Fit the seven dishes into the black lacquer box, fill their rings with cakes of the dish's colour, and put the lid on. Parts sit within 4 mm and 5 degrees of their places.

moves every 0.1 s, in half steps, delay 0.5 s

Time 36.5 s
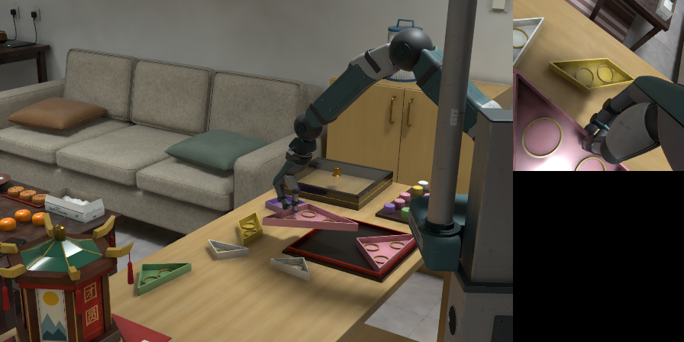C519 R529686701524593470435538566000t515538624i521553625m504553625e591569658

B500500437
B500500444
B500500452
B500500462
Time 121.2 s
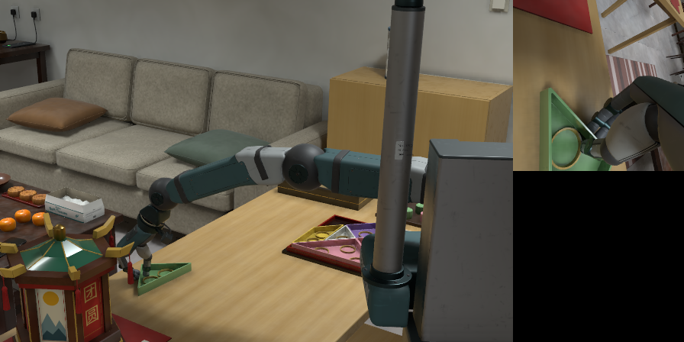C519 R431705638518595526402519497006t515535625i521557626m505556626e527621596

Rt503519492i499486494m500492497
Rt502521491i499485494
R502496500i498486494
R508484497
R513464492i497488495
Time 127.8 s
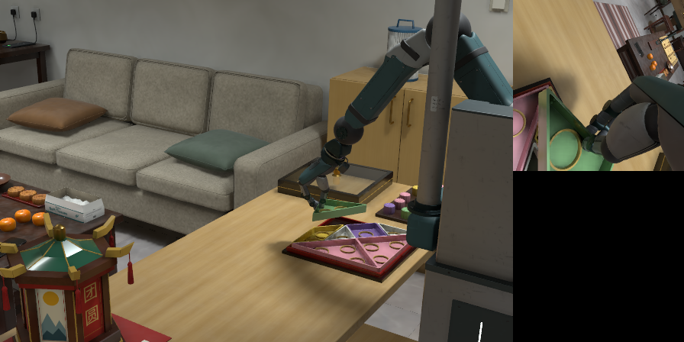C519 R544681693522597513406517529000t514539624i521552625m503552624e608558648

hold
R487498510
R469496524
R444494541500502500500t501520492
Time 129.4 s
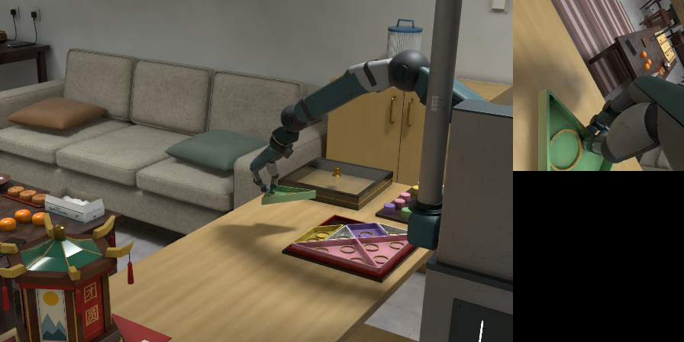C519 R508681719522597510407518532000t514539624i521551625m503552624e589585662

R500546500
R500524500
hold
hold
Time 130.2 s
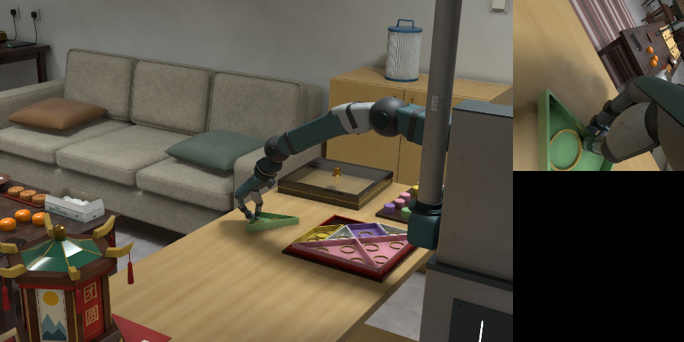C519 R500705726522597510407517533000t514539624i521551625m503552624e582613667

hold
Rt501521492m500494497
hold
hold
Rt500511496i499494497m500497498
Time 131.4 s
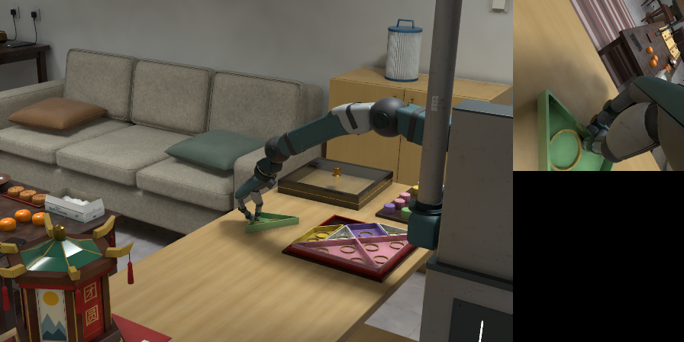C519 R500705726521597510407517533000t514538624i520552625m505553625e582612667

R502490500m499501500
R502472500
R500452500
R500434500498502498500
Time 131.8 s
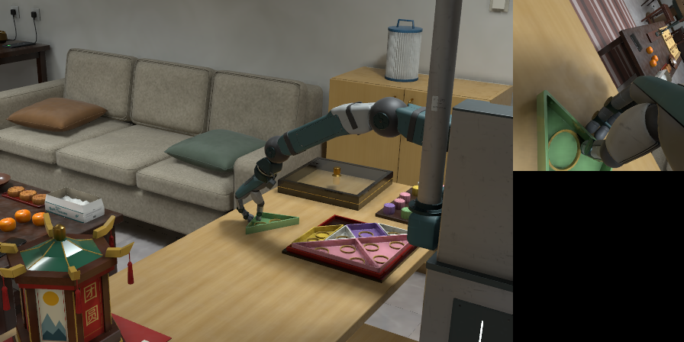C519 R500705726521597510407517533011t514533624i521560625m506559625e582613667

R500438500496502496500
R500458500495500495500
R502488500495500493500
R502514500
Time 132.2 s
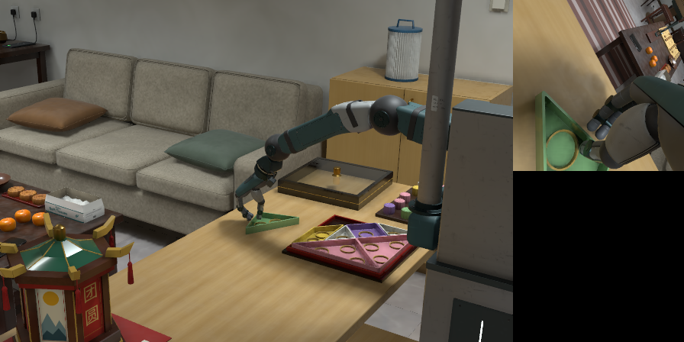C519 R500703726521597510407517533013t515533624i521561625m504560625e582611667

R502522500
R500514500
hold
R500500500
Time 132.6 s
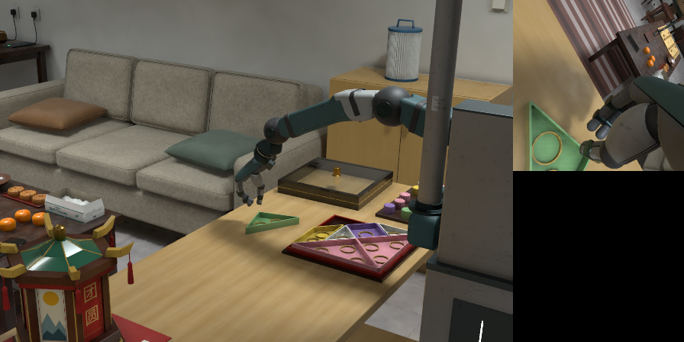C519 R500691726523597508408519533013t515533624i521561625m504561625e583606667

hold
R500510500
R502532500
R502548500
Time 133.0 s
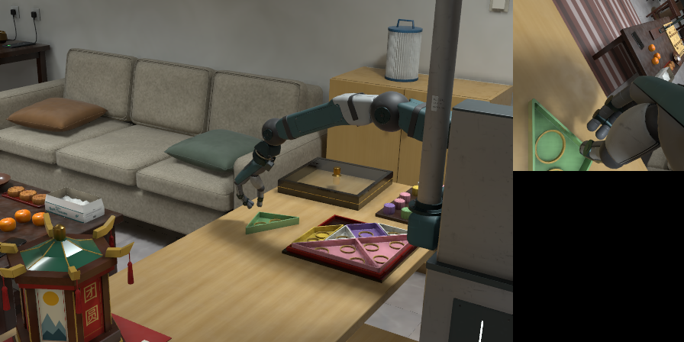C519 R500694726525596507408522533013t515533624i521561625m504561625e583609667

R500550500
R500538500
hold
R500502500
hold
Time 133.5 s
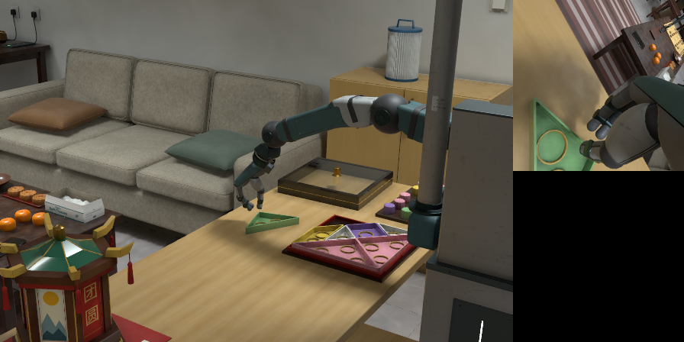C519 R500697726526596507408522533013t515533624i521561625m504561625e582611667

R500500500500498500500
hold
hold
Rt500505500i500496500m500495500
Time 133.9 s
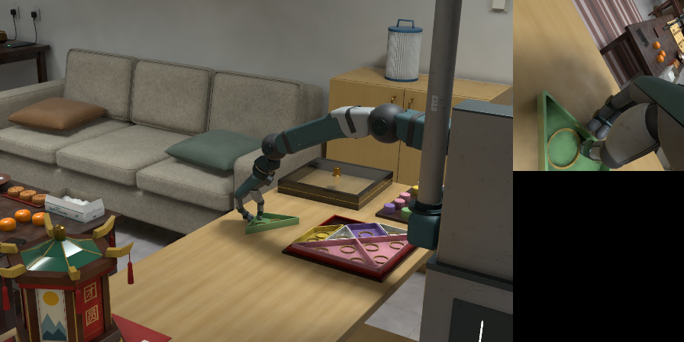C519 R500704726526596507408522533013t515533624i521561625m504561625e582617668

hold
Rt500505500i500495500m500495500
Rt500504500i500495500m500495500
Rt500504500i500495500m500495500
Rt500504500i500495500m500499500
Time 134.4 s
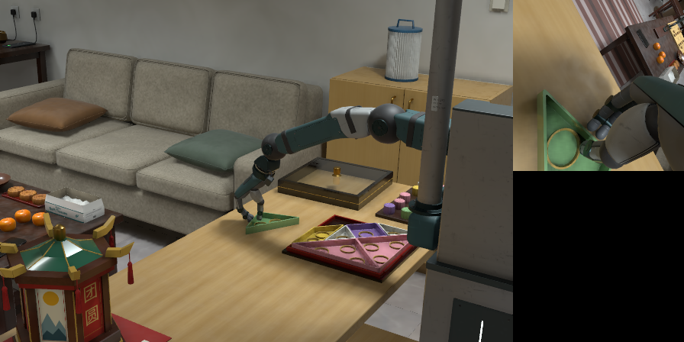C519 R500704726526596507408522532013t515533624i521561625m504561625e582617668

Rt500504499i500498499m500498499
Rt501513495i500494497m500496497
Rt502520491i499489494m500493496
Rt502520491i499488494
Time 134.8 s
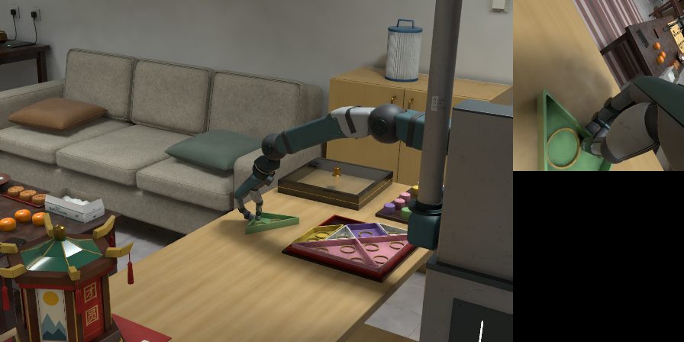C519 R500704726526596507408522532003t515538624i521556625m504555626e582617668

R500490500t502520492i499487495m501492497
R500476500
R506456499m501493497
R514442500500502500500
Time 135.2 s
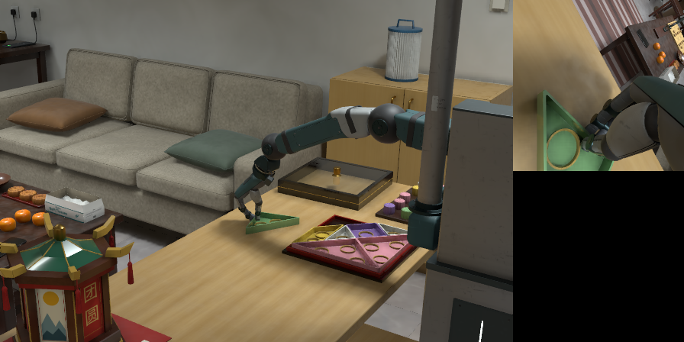C519 R500704726526596507408522532000t515539625i521554625m504554626e582617668

R532436502500504500500
R559440505500508500500
R585454504500510500500
R607468502500512500500
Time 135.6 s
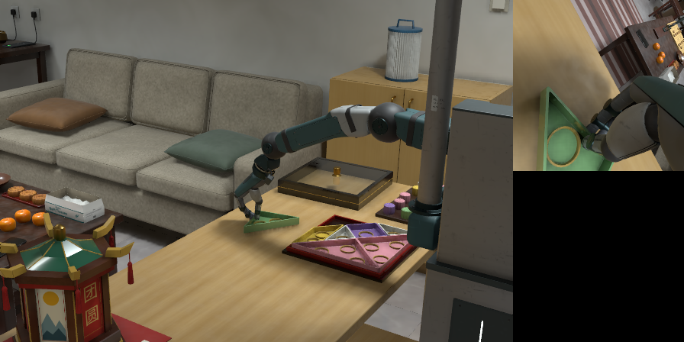C519 R500703726526596507408522532000t515540624i521553625m504553625e582615668

R621482498500514500500
R626492493500514500500
R624500490500514500500
R619506488500514500500
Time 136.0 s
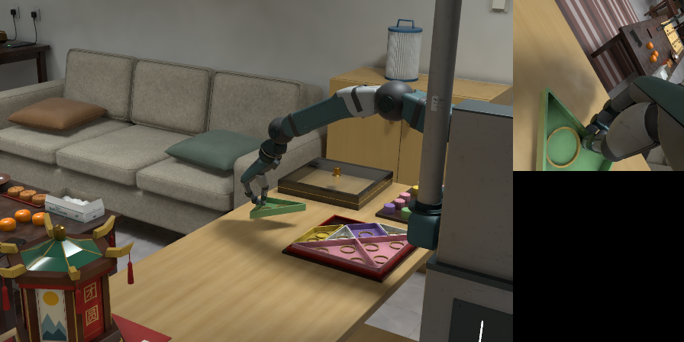C519 R506691727525597507409521535000t515540624i521553625m504552625e586599667

R603514486500514500500
R583520488498510500500
R553524492498506498500
R528526497
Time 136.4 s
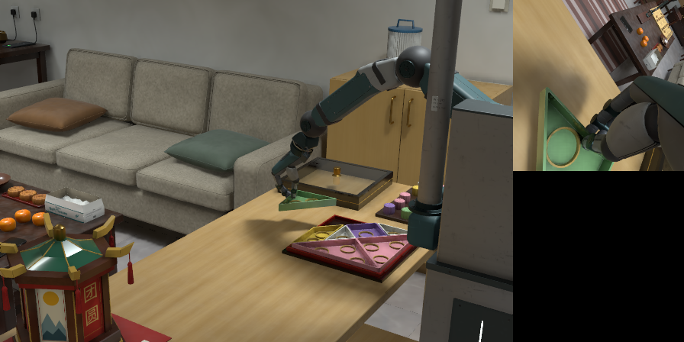C519 R529687726524597505412520543000t515540624i521553625m504552625e597579666

R512522499500502500500
R504510502
R502502500500500498500
hold
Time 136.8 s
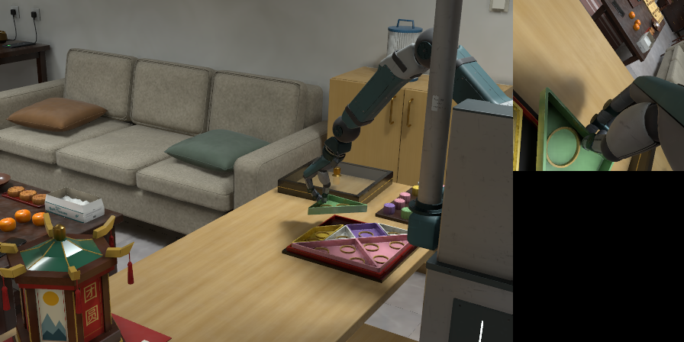C519 R550689724524597503416519551000t515540624i521553625m504552625e606570665

R500500500
hold
R500504502498500498500
R498514504496500496500
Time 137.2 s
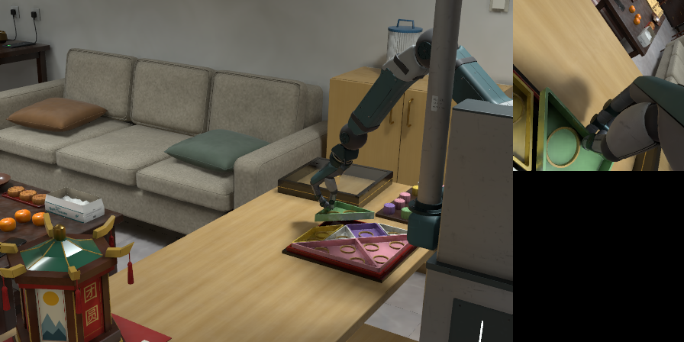C519 R554693723524597503417519553000t515540624i521553625m504552625e607570666

R498520504496500496500
R500522504
R500518500
R502512496
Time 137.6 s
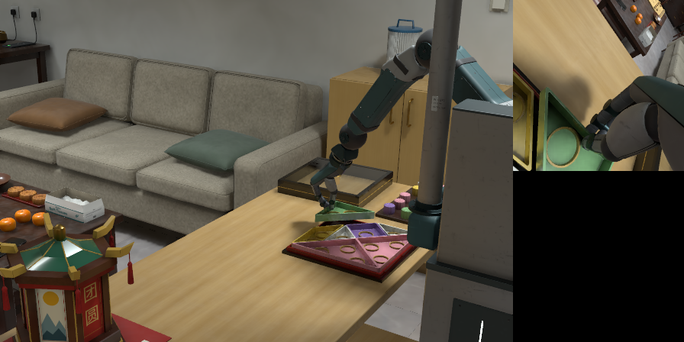C519 R554693723524597503417519552000t515540624i521553625m504552625e607571666

R502506496
R502506498
R500510500
R500514500
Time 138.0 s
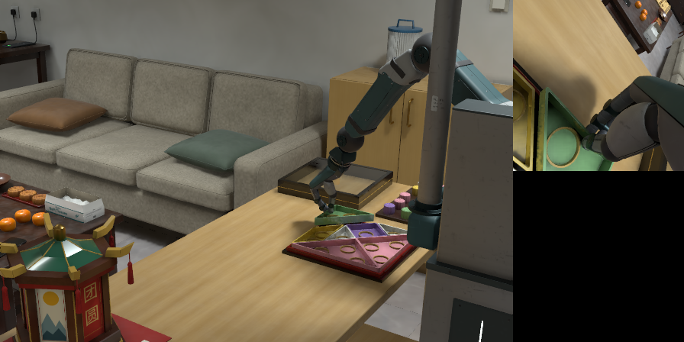C519 R554697724526596500418522552000t515540624i521553625m504552625e605574668

R500512500
R500506500
hold
hold
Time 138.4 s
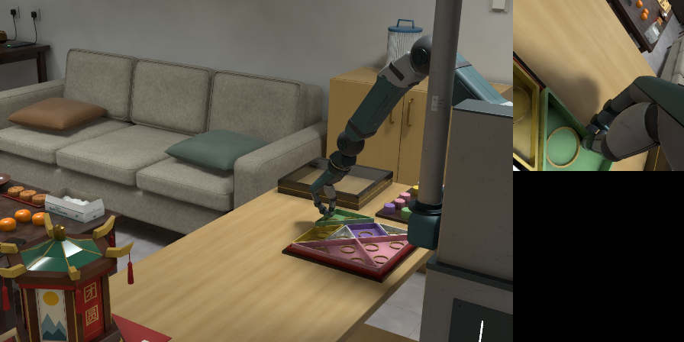C519 R554699723526596500418522552000t515540624i521553625m504552625e604575669

Rt501511496i500494498m500497499
R502500500t500501500i500501500m500500501
Rt500498500i500502500m500502500
Rt500497500i500505500m500504500
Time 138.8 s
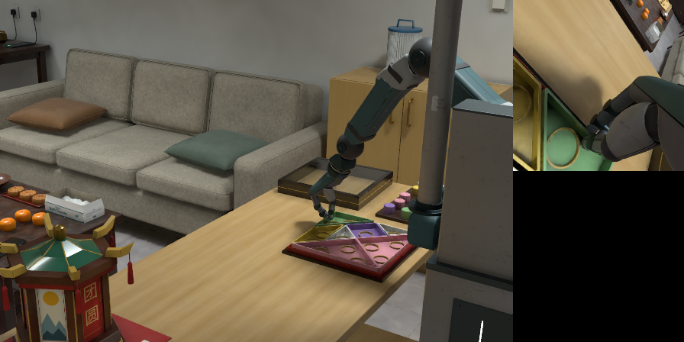C519 R554701723526597500418522552000t515539624i521552625m504552625e604576670

R500498500t500491499i500512500m500512499
R500496500t500480499i500524500m500520500
R500486500t500484500
R502474500t500491500i500510500m500510500
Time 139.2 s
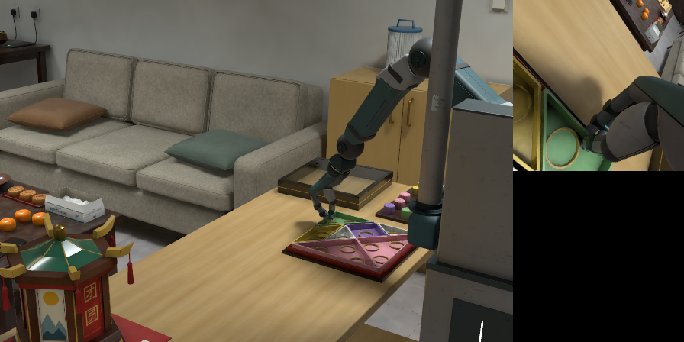C519 R554701723526597500418522552000t515538625i521552625m504553626e604576670

R502466500
R500468500
R500480500i500499500
hold
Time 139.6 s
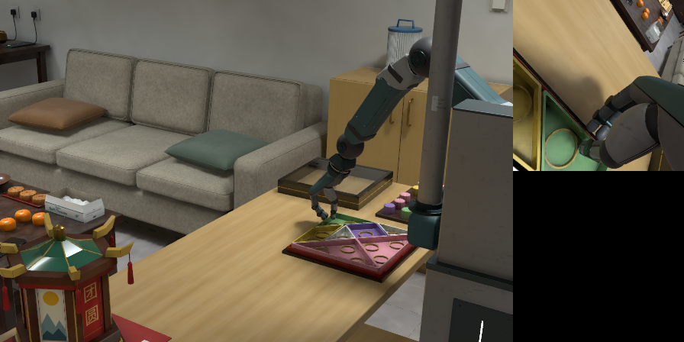C519 R554701723526596500418522552020t515529624i521564625m504564625e604576669

hold
hold
R500498500
R500492500e500492500
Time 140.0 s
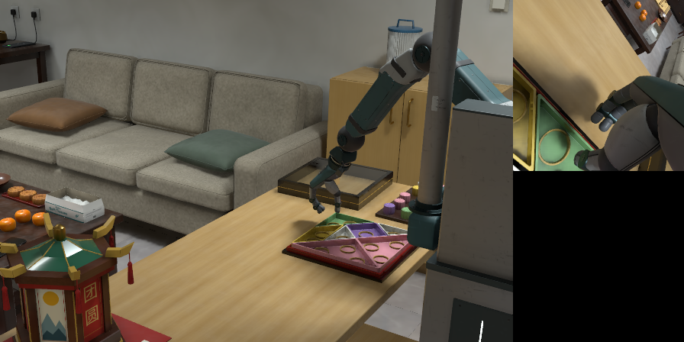C519 R554695723526597500418522552039t515520624i521574625m504574625e606572668

R500484500e500484500
R500474500e500474500
R500466500e500468500
R500458500e500460500
R500452500e502454498
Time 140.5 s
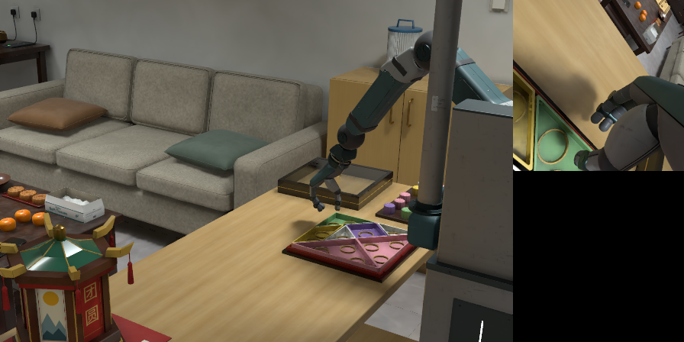C519 R554694723526596500418522552039t515520624i521574625m504574625e606572667

R500448500e502452498
R500450500e502452498
R502452498e500454500
R502456498e500456500
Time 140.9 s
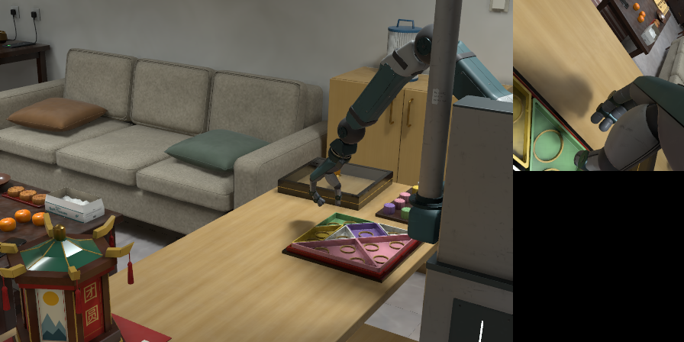C519 R554689723526596500418522552039t515520624i521574625m504574625e606567667

R500456500e500458500
R500460500e500460500
R500460500e500460502
R502458500e500458500
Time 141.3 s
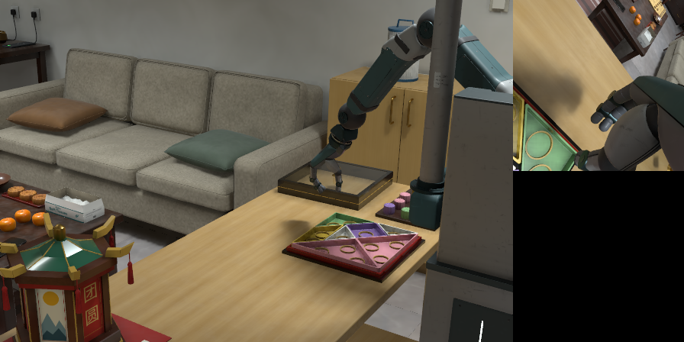C519 R554679724526596500418522552039t515520624i521574625m504574625e606557667

R500458500e500458500
R500458500e500458500
R500460500e498458500
R500456500e500456500
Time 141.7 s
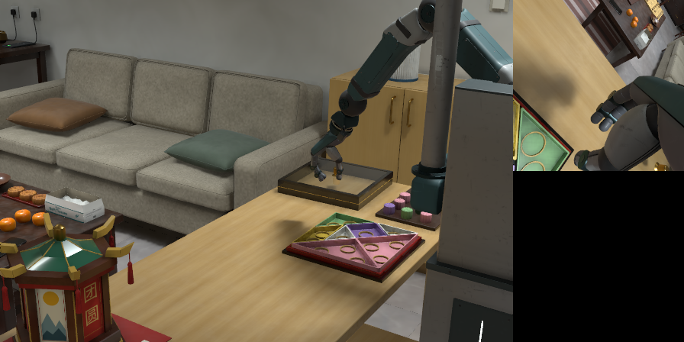C519 R554670723526596500418522552039t515520624i521574625m504574625e606548667

R502456500e500456500
R500458500e500458500
R500460500e500460500
R500460500e500460500
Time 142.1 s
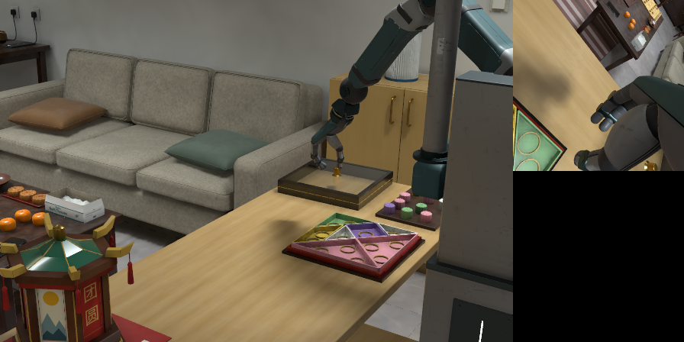C519 R554661723526596500418522552039t515520624i521574625m504574625e606540667

R502456500e500458500
R502458500e500458500
R500458500e500458500
R500460500e498460500
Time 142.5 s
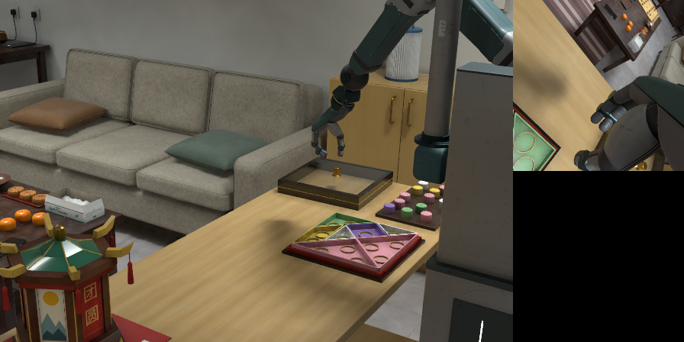C519 R554653723526596500418522552039t515520624i521574625m504574625e606531667

R500458498e500458500
R500460498e500460500
R500458500e500458500
R500458500e500458500
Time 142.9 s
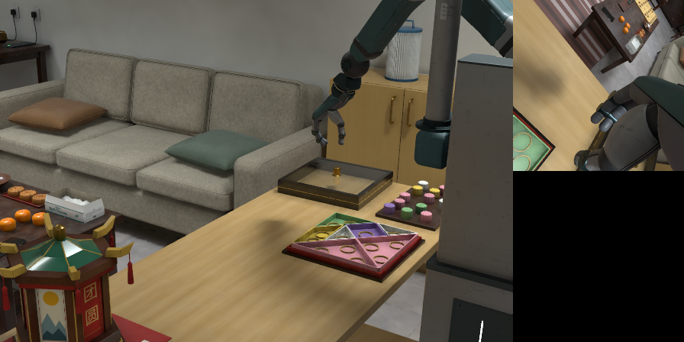C519 R554644723526596500418522552039t515520624i521574625m504574625e607522667

R500458500e500458500
R502458500e500458500
R502458500e500458500
R500460500e498460502
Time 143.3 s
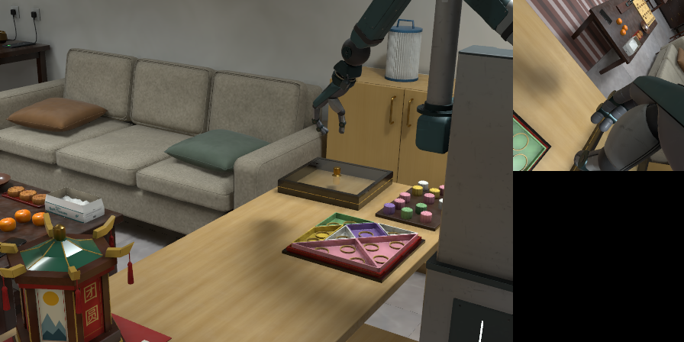C519 R554636723526596500418522552039t515520624i521574625m504574625e606514667

R500468500e496464504
R500476500e496472504
R500486500e498484502
hold
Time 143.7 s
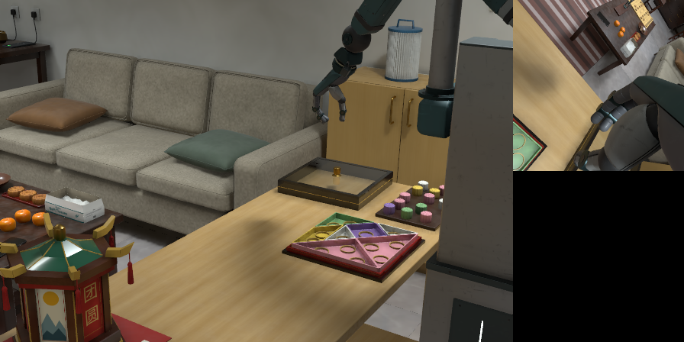C519 R554627723526596500418522552039t515520624i521574625m504574625e606505667

hold
hold
B504500500
B515500500
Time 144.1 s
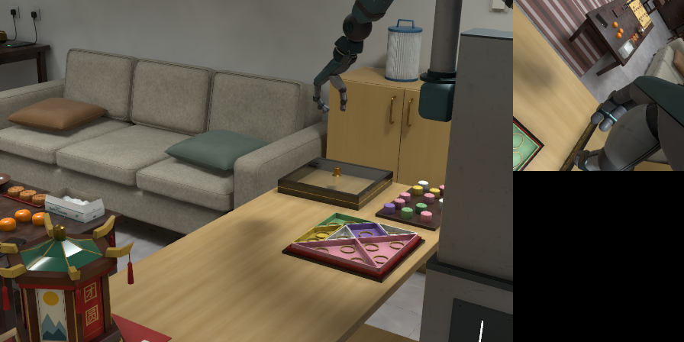C519 R554620723526596500418522552039t515520624i521574625m504574625e606498667

B529500500
B543500501
B553500501
B561500501
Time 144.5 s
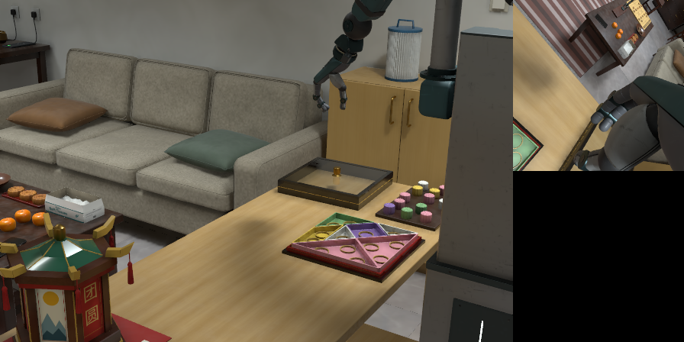C519 R554620723526596500418522552039t515520624i521574625m504574625e606497667

B565500501
B566500501
B563500501
B558500500
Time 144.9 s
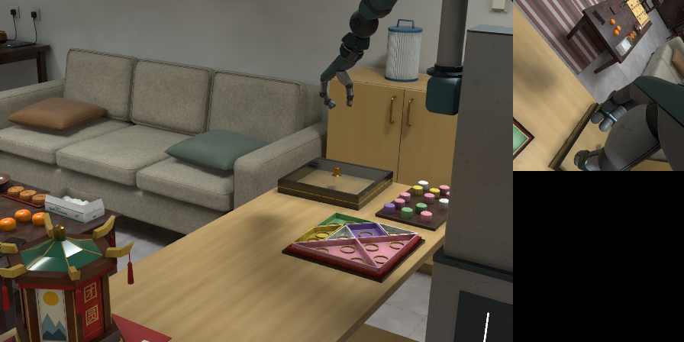C519 R561620734526596500418522552039t515520624i521574625m504574625e611497676

B549500500
B537500500
B523500501
B509500502
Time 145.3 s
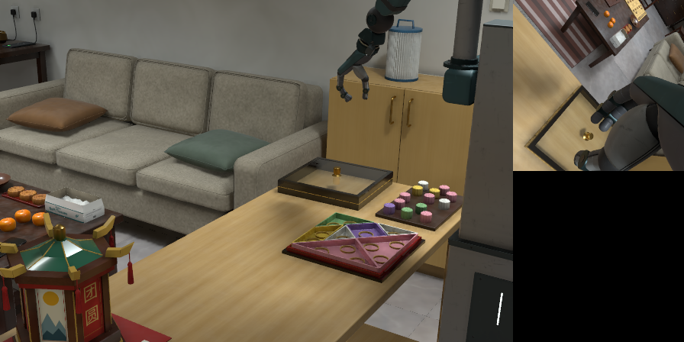C519 R575620756526596500417522552039t515520624i521574625m504574625e626497697

B501500509
B499500522
R500500498 B500500538
B500500552
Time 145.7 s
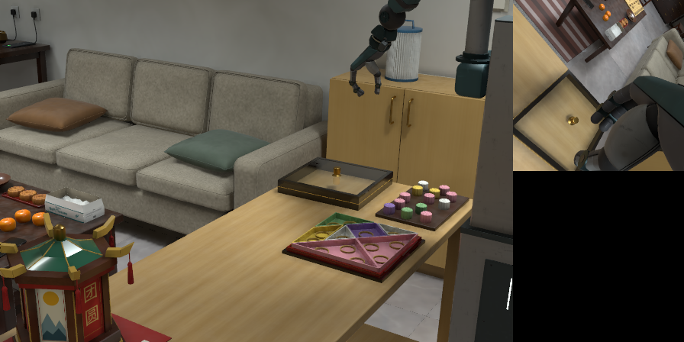C519 R585620772526597500417522552039t515520624i521574625m504574625e637497715

R500500500 B500500564
R498498496 B500500572
B500500576
B500500577
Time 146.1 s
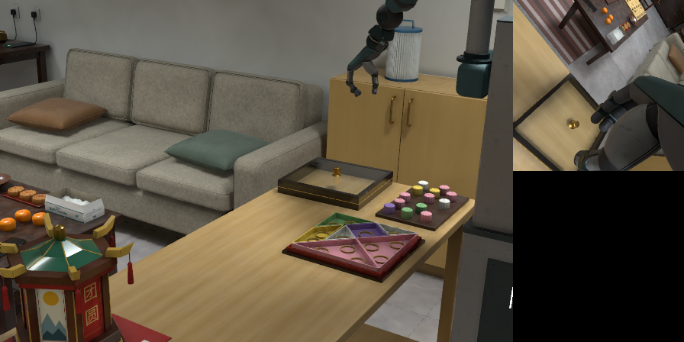C519 R581620769526596502415522548039t515520624i521574625m504574625e636497716

B500500575
B500500569
B500500560
B500500548
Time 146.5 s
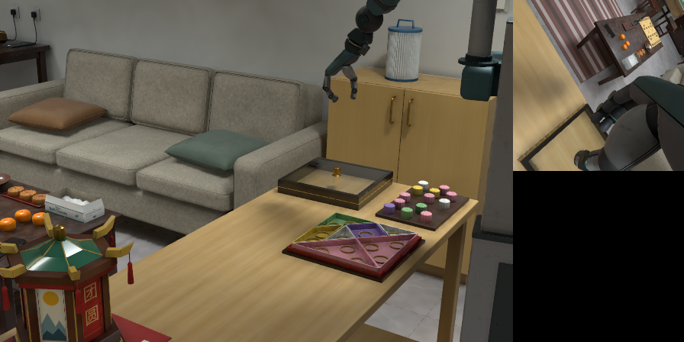C519 R561620749526596506408522532039t515520624i521574625m504574625e627497708

R502500502 B500500535
B500500519
R502500502
hold
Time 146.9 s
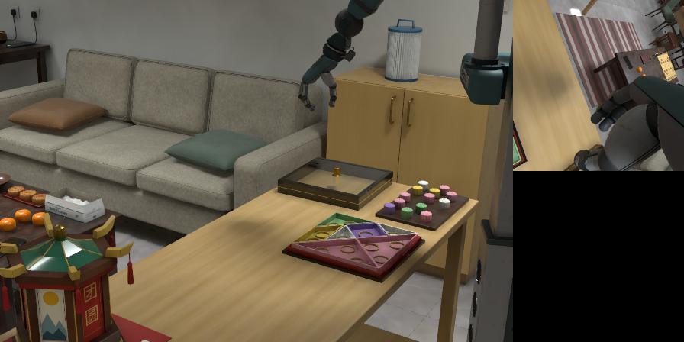C519 R544620724524596511403522512039t515520624i521574625m504574625e616497697

hold
hold
hold
R512498521500506502500
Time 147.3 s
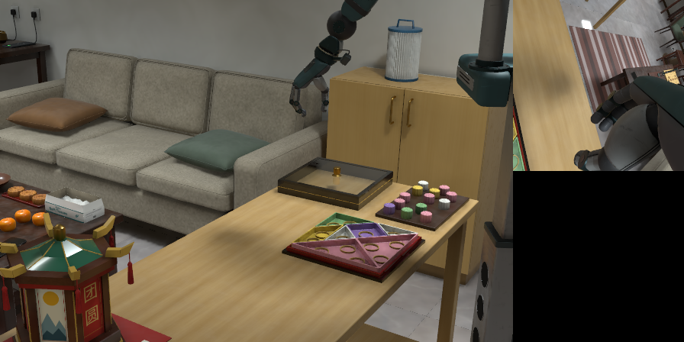C519 R539620712523596514403522504039t515520624i521574625m504574625e612497690

R529498543500512502500
R552496570498522504500
R569494591499528506500
R584494603501532506500
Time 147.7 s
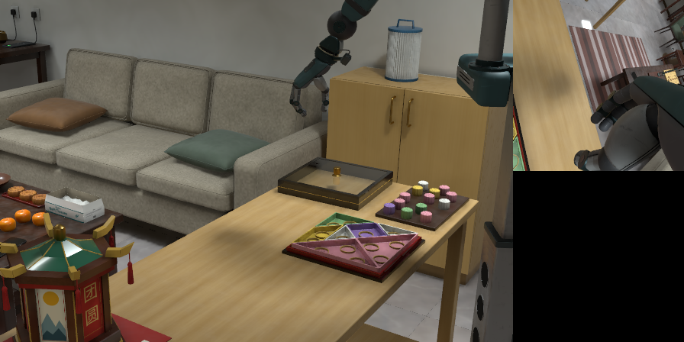C519 R539620713523596513403522504039t515520624i521574625m504574625e612497690

R593494604501534506500
R600492601501534506500
R604492597501536506500
R611492592501536506500
